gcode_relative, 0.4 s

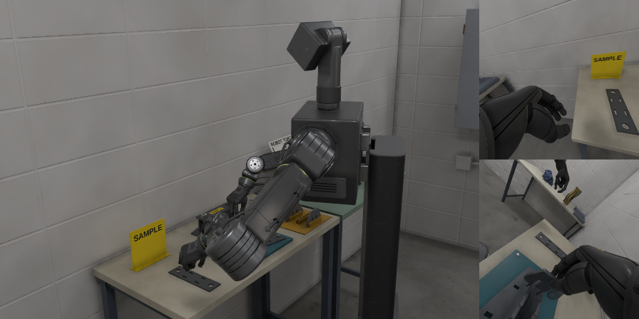R 401 -283 149, 4 3 -100, 46 89 4, 1, tips 13 33 105, 20 46 106, 6 47 105, -8 36 47, -18 35 43. L 401 153 190, 7 -44 -89, -98 -19 1, 14, tips 13 -26 104, 20 -52 105, 5 -52 105, -9 -33 56, -18 -33 50. Base. Camera -82 1283 870, 28 -92 -29, -96 -28 -3

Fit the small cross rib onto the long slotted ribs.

T1 G91 G1 X1.3 Y1.6 Z-11.8 A-0.6 B0.3 C0.0 S0.0
T2 G91 G1 X0.0 Y0.0 Z0.0 A0.0 B0.0 C0.0 S14.2
